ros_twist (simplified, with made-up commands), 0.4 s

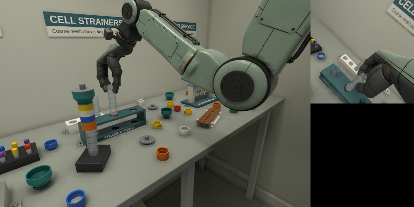R 648 -61 176, 2 1 -100, 99 -11 2, 20, tips 19 36 148, 31 75 150, 8 74 149, -14 52 67. Base. Camera 186 356 320, 52 -79 -33, -84 -54 -3

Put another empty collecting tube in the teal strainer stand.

twist: {linear: {x: 0.000, y: -0.002, z: -0.081}, angular: {x: 0.00, y: 0.00, z: 0.00}}
gripper: {position: 0.005}
thumb: {thumb_x: 0.000, thumb_y: 0.000, thumb_z: 0.000}
index: {index_x: 0.000, index_y: 0.000, index_z: 0.000}
middle: {middle_x: 0.000, middle_y: 0.000, middle_z: 0.000}
ring: {ring_x: 0.000, ring_y: 0.000, ring_z: 0.000}
cmd_vel: {linear: {x: 0.000, y: 0.000}, angular: {z: 0.000}}
